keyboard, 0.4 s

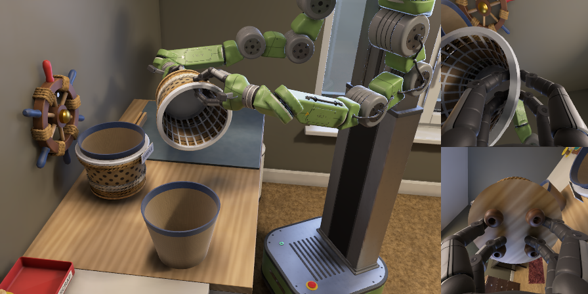R -113 529 1169, 29 4 -96, -45 89 -10, 81, tips 18 -48 147, 18 49 146, -18 25 145, -18 -22 145. L -47 446 1047, -82 4 57, 12 -97 23, 5, tips 19 12 146, 18 -9 145, -18 -7 145, -18 6 145. Base. Camera 1613, 1 53 85, 100 -2 0

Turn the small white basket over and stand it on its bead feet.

R> f1 w2 thumb -2 -26 3 index 4 39 7 middle 4 8 2 ring 5 -3 1 L> x5
